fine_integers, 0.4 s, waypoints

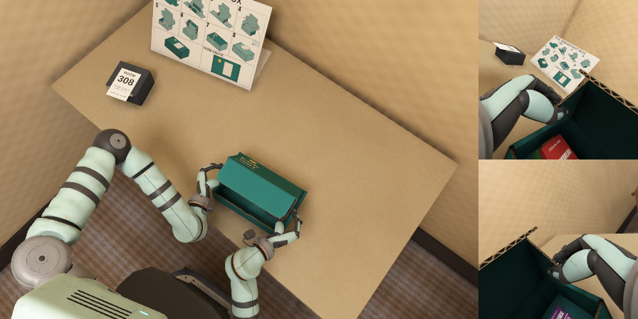R 506 -116 145, 90 35 -27, 36 -93 0, 0, tips 14 33 104, 18 45 104, 4 44 104. L 509 108 145, 89 -36 -28, -37 -93 0, 0, tips 13 -33 103, 16 -45 104, 3 -45 104. Base. Camera 235 -139 1144, 30 21 -93, 56 -83 -1
50599,-11615,14494,-23003,-4379,-17461,0,1355,3281,10364,1810,4496,10428,350,4440,10420,50860,10798,14475,22994,-4411,17335,0,1342,-3338,10347,1607,-4520,10432,258,-4499,10389,0,0,0

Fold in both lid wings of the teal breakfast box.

50650,-11453,14550,-22921,-4479,-17424,546,1373,3027,10376,2111,4856,10469,358,4839,10426,50851,10626,14448,22901,-4513,17322,541,1344,-3079,10366,1456,-4785,10450,252,-4915,10384,-17,0,0
